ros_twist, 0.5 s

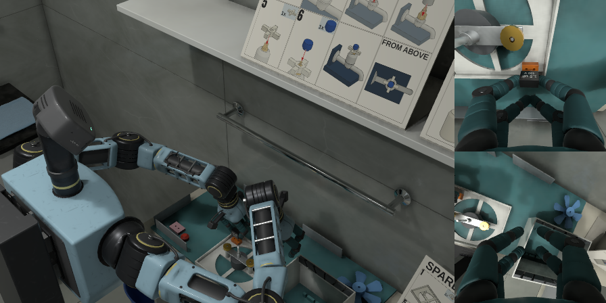R 448 -305 178, 33 -6 -94, 38 -91 19, 19, tips 18 -17 131, 19 18 131, -19 17 131, -19 -17 131. L 494 -83 63, 28 1 -96, -4 100 0, 22, tips 18 18 130, 19 -21 130, -19 -5 130, -19 5 130. Camera -334 -983 1264, 53 60 -60, 72 -69 -5

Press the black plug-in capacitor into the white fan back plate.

right_twist: {linear: {x: -0.001, y: 0.000, z: 0.000}, angular: {x: 0.00, y: 0.00, z: 0.00}}
right_gripper: {position: 0.019}
right_thumb: {thumb_x: 0.000, thumb_y: 0.000, thumb_z: 0.000}
right_index: {index_x: 0.000, index_y: 0.000, index_z: 0.000}
right_middle: {middle_x: 0.000, middle_y: 0.000, middle_z: 0.000}
right_ring: {ring_x: 0.000, ring_y: 0.000, ring_z: 0.000}
left_twist: {linear: {x: 0.000, y: 0.000, z: -0.022}, angular: {x: 0.00, y: 0.00, z: 0.00}}
left_gripper: {position: 0.007}
left_thumb: {thumb_x: 0.000, thumb_y: 0.000, thumb_z: 0.000}
left_index: {index_x: 0.000, index_y: 0.000, index_z: 0.000}
left_middle: {middle_x: 0.000, middle_y: 0.000, middle_z: 0.000}
left_ring: {ring_x: 0.000, ring_y: 0.000, ring_z: 0.000}
